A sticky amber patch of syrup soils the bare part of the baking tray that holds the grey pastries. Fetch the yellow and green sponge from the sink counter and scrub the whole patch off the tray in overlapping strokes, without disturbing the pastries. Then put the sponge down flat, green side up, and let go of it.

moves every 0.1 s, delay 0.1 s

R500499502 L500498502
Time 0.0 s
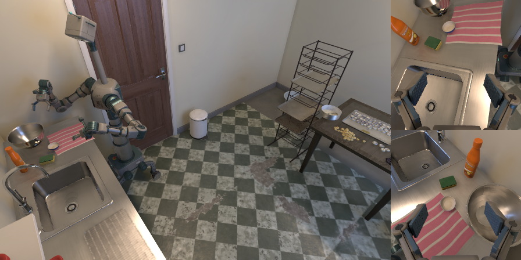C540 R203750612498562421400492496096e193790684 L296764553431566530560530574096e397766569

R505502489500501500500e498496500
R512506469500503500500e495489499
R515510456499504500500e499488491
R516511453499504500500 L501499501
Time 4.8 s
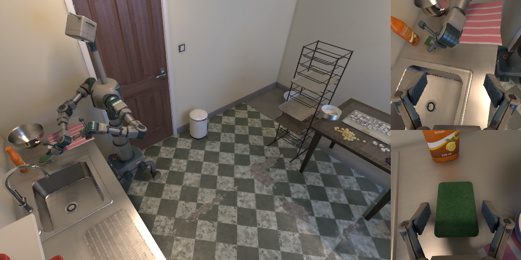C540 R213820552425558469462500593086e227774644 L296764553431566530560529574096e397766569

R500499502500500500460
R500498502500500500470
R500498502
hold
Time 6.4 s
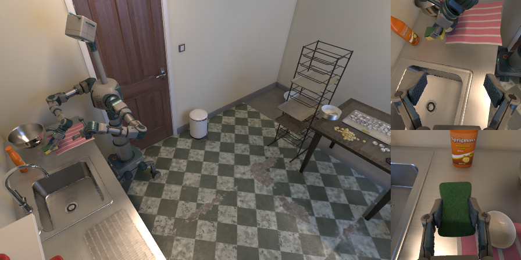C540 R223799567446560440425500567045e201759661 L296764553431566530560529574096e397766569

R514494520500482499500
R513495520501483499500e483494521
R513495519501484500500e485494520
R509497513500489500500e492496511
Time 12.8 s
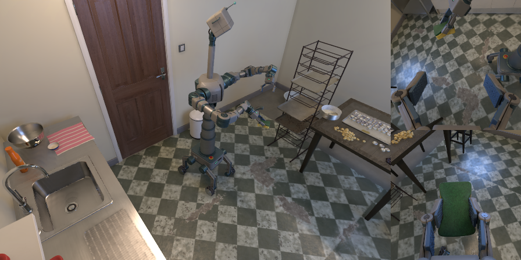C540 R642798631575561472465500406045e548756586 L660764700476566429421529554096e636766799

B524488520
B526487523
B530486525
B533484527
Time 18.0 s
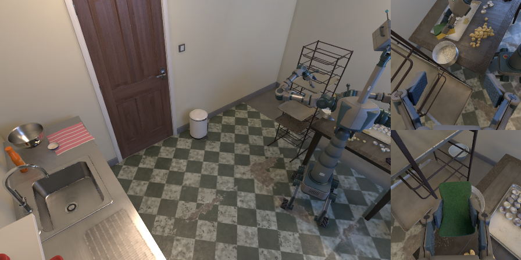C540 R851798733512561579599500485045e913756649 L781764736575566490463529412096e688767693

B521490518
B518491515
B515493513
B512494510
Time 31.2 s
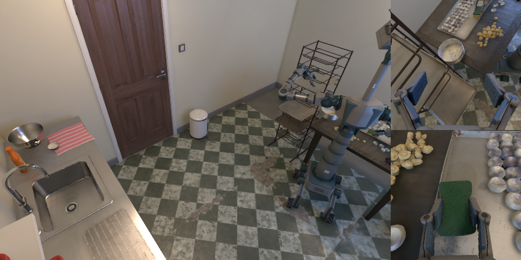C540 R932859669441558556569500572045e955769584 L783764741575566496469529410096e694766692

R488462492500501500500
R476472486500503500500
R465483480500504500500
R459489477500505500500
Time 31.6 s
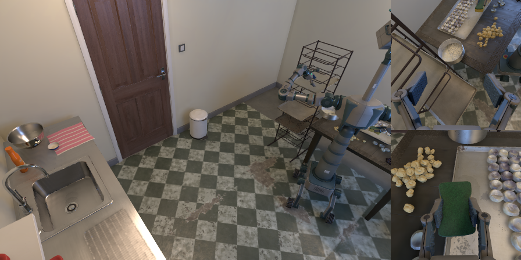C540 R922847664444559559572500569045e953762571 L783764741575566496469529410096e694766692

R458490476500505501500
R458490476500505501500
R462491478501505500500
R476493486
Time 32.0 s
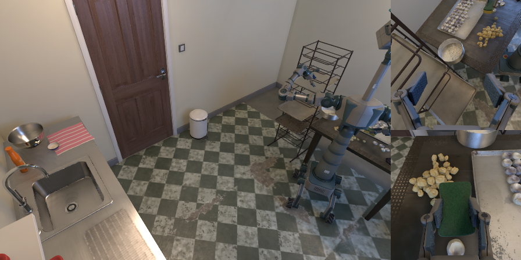C540 R905844654449558564578500563045e950760561 L783764741575566496469529410096e694766692

hold
hold
hold
hold
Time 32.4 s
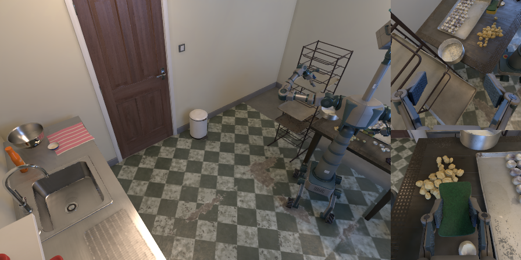C540 R903843653449558564578500562045e949759560 L783764741575566496469529410096e694766692

hold
R500500499
hold
hold
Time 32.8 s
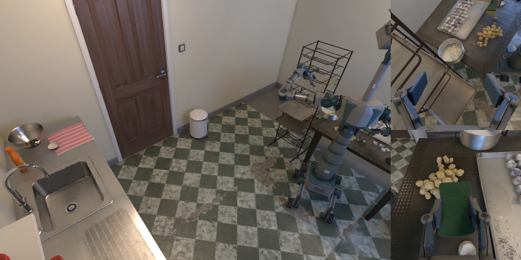C540 R903843653449558564578500563045e949759560 L783764741575566496469529410096e694766692

hold
hold
hold
hold
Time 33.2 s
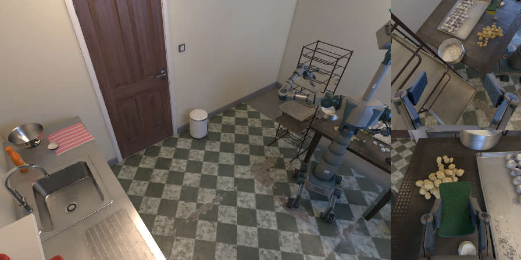C540 R903843653449558564578500563045e949760560 L783764741575566496469529410096e694766692

hold
hold
hold
hold
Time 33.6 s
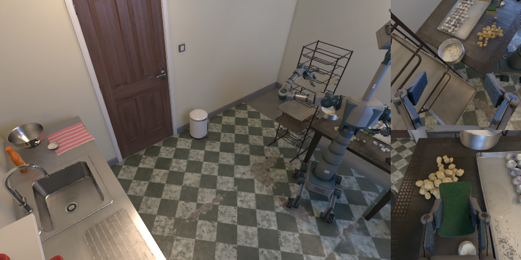C540 R903843653449558564578500563045e949760560 L783764741575566496469529410096e694766692

hold
hold
hold
hold
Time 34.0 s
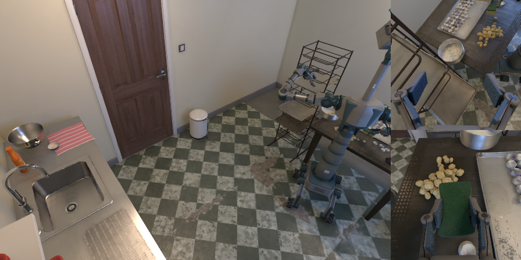C540 R903843653449558564578500562045e949760560 L783764741575566496469529410096e694766692

hold
hold
hold
hold
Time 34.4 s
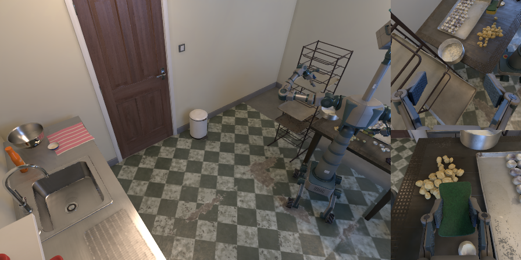C540 R903843653449558564578500562045e949760560 L783764741575566496469529410096e694766692

hold
hold
hold
hold
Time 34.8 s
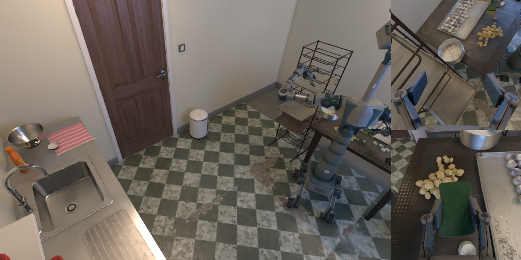C540 R903843653449558564578500562045e949760560 L783764741575566496469529410096e694766692

hold
hold
hold
hold
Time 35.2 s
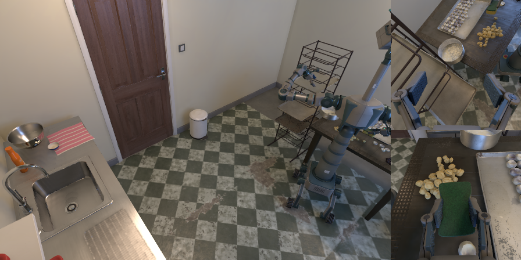C540 R903843653449558564578500562045e949760560 L783764741575566496469529410096e694766692

hold
hold
hold
hold
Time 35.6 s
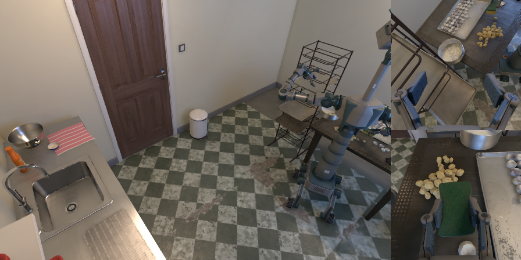C540 R903843653449558564578500562045e949760560 L783764741575566496469529410096e694766692

hold
hold
hold
hold
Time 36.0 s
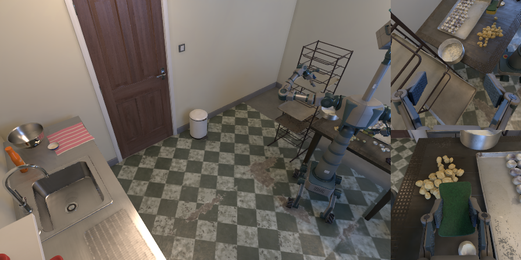C540 R903843653449558564578500563045e949760560 L783764741575566496469529410096e694766692

hold
hold
hold
hold
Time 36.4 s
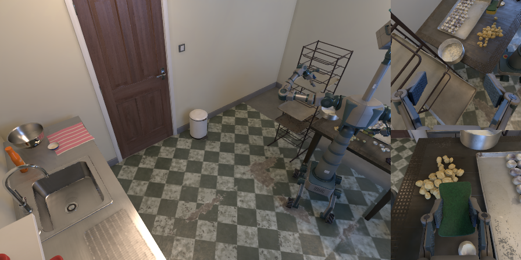C540 R903843653449558564578500562045e949760560 L783764741575566496469529410096e694766692

hold
hold
hold
hold
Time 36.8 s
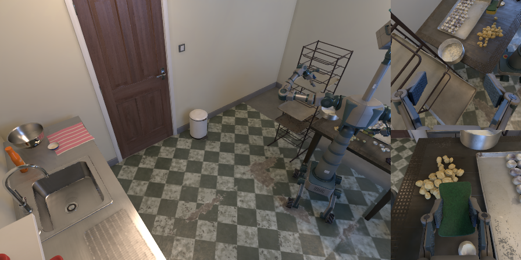C540 R903843653449558564578500562045e949760560 L783764741575566496469529410096e694766692

hold
hold
hold
hold
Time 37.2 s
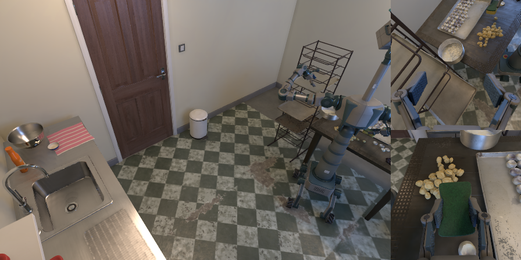C540 R903843653449558564578500562045e949760560 L783764741575566496469529410096e694766692

hold
hold
hold
hold
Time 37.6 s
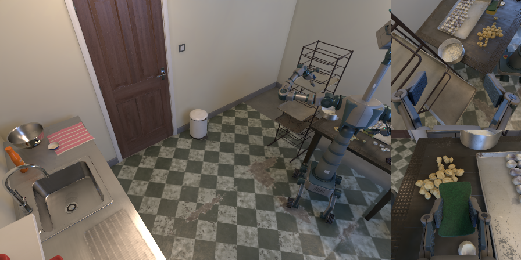C540 R903843653449558564578500562045e949760560 L783764741575566496469529410096e694766692

hold
hold
hold
R509504520
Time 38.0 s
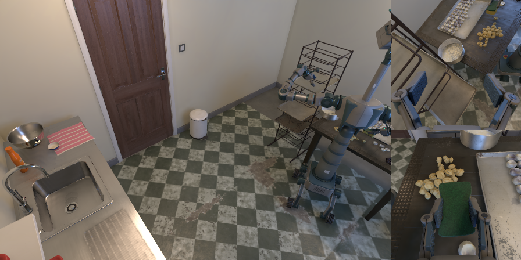C540 R903843653449558564578500562045e949760560 L783764741575566496469529410096e694766692

R519509540500499500500
R523511548e515511546
R523511547500499500500
R522510546500499500500
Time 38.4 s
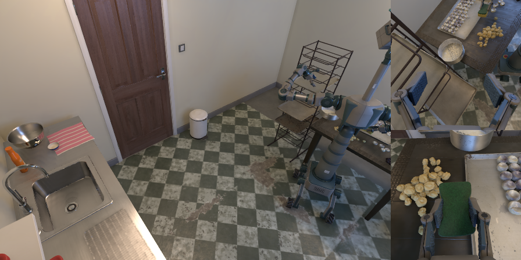C540 R911847669448558563577500564045e954764573 L783764742575566496469529410096e694766692

R520511543500499500500
R515517534
R509524522
R503526511
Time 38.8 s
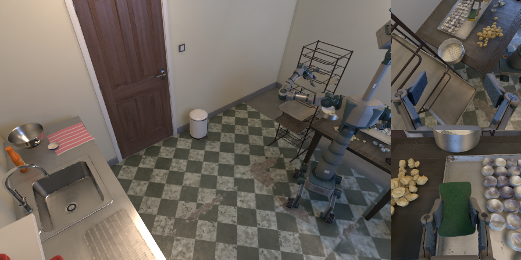C540 R918855687447558562576501565045e956770591 L783764742575566496469529410096e694766692

R499524504
R498520500
R497515501
R491508509
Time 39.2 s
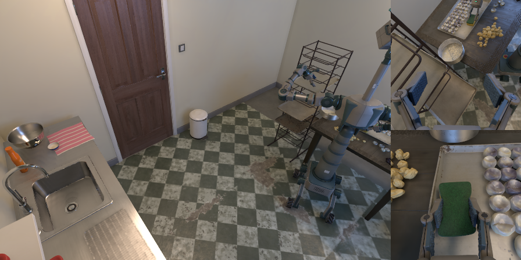C540 R918864689447558562576500565045e954778596 L783764741575566496469529410096e694766692

R484503519
R477502528
R473501532e495505536
R474501530
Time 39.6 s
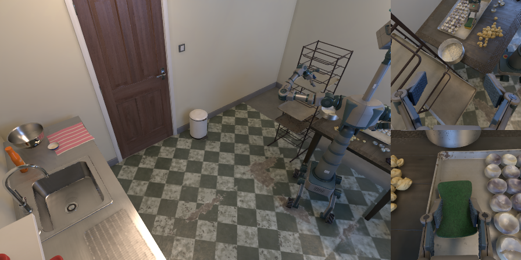C540 R909866700447558562576500565046e952782608 L783764741575566496469529410096e694766692

R480501523
R496501504
R511501484
R522501470
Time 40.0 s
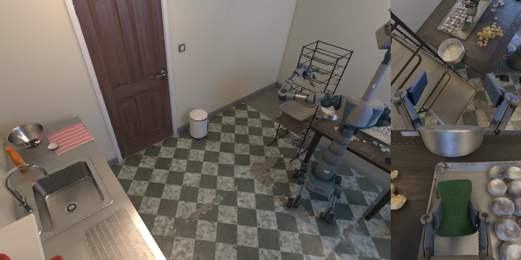C540 R907866704447558562576500565046e952782611 L782764742575566496469529410096e694766692

R527501464
R526501466
R522498471
R513484482
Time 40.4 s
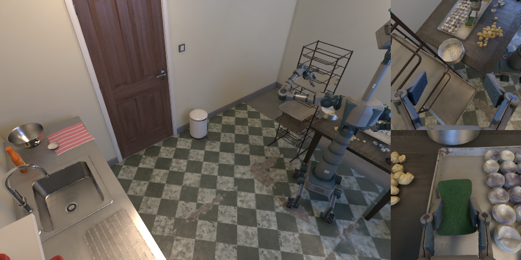C540 R916865692447558562576500565046e953781601 L783764741575566496469529410096e694766692

R505467490
R498459488
R493461479e505469478
R486473466500500500500
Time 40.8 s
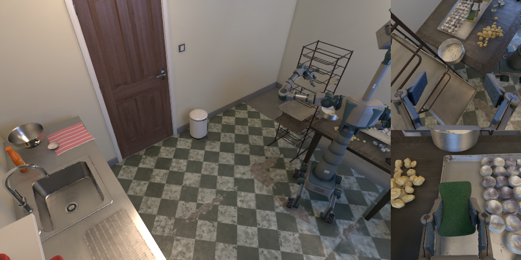C540 R917852686448558562577500564045e956771592 L783764742575566496469529410096e694766692

R481484457500501500500
R479490452
R479491451500501501500
R478491452
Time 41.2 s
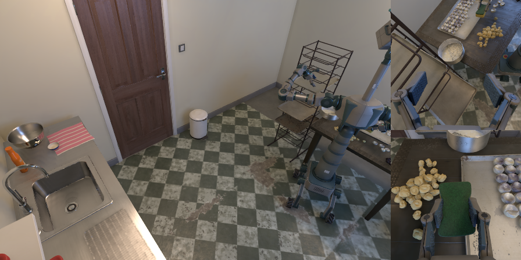C540 R908845665449558564578500563045e953763571 L783764741575566496469529410096e694767692

R479491455
R487493472500500500500
R496497490
hold
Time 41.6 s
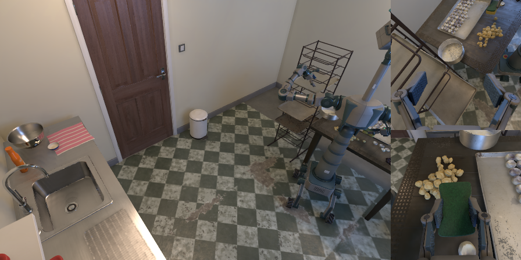C540 R902843653450558564579499562045e949760560 L783764741575566496469530410096e694766692

hold
hold
hold
hold
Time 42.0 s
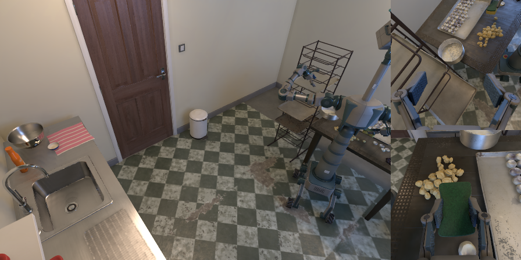C540 R903843653449558564578500562045e949760560 L783764741575566496469529410096e694766692

hold
hold
hold
hold
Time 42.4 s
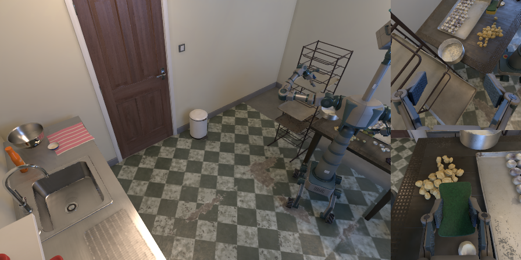C540 R903843653449558564578500562045e949760560 L783764741575566496469529410096e694766692

hold
hold
hold
hold
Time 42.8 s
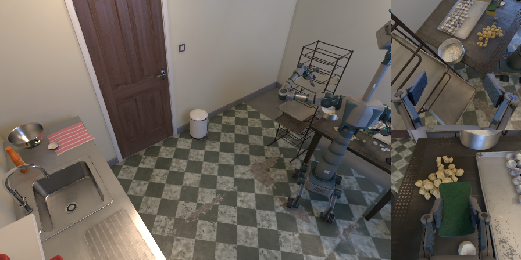C540 R903843653449558564578500562045e949760560 L783764741575566496469529410096e694766692

hold
hold
hold
hold
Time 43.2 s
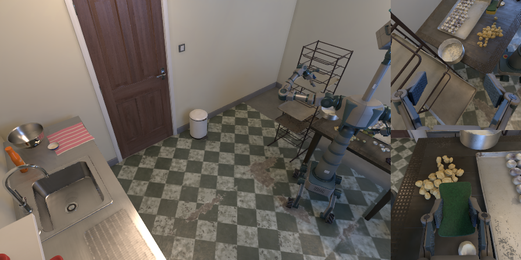C540 R903843653449558564578500562045e949760560 L783764741575566496469529410096e694766692

hold
hold
hold
hold
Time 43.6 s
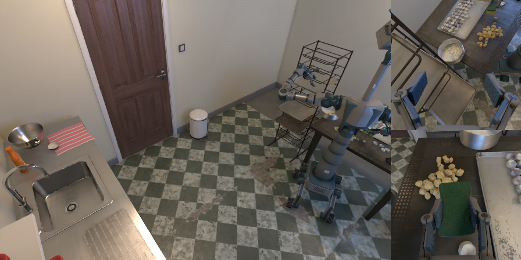C540 R903843653449558564578500562045e949760560 L783764741575566496469529410096e694766692

hold
hold
hold
hold
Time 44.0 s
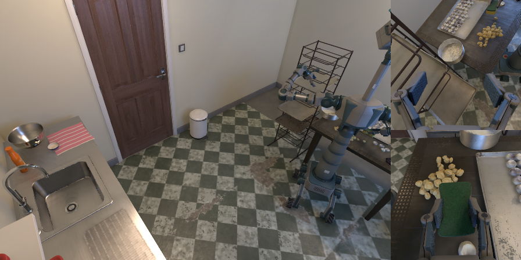C540 R903843653449558564578500562045e949760560 L783764741575566496469529410096e694766692

hold
hold
hold
hold
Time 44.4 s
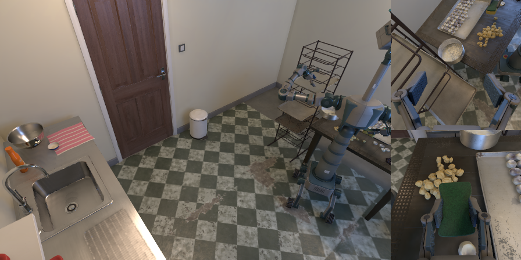C540 R903843653449558564578500562045e949760560 L783764741575566496469529410096e694766692

hold
hold
hold
hold
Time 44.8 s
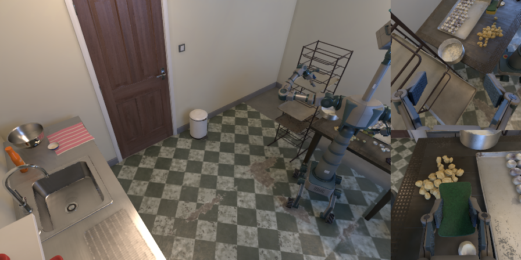C540 R903843653449558564578500562045e949760560 L783764741575566496469529410096e694766692

hold
hold
hold
hold
